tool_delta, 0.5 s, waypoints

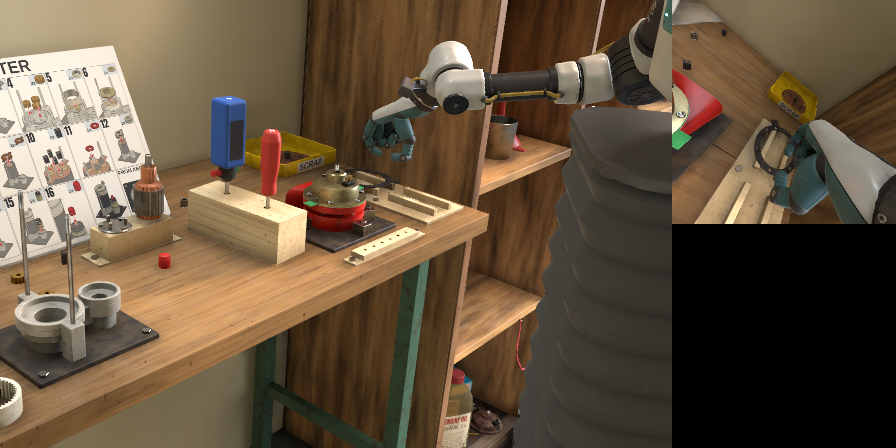R 132 493 1512, 0 100 -1, -76 0 64, 12, tips 17 27 106, 18 65 107, 6 43 74, -10 40 66, -21 39 59. Base. Camera 557, 3 38 92, 100 -7 0

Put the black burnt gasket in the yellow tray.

R493500534500500500499t500501501i500501500m500500500r500500500l500500500 B500500500
